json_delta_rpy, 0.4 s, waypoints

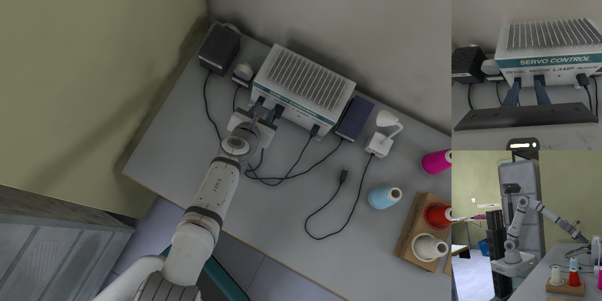R 642 267 104, 74 25 -62, 34 -94 2, 33. Base. Camera 343 83 1120, 14 17 -98, 74 -67 0

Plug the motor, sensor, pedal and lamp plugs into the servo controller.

{"arm": {"position": {"x": 15.2, "y": -147.8, "z": -10.8}, "rotation": {"roll": -0.2, "pitch": 1.3, "yaw": 3.3}, "grip": 0.27}, "base": {"forward": 0.1, "left": 0.0, "turn_left": 0.0}}
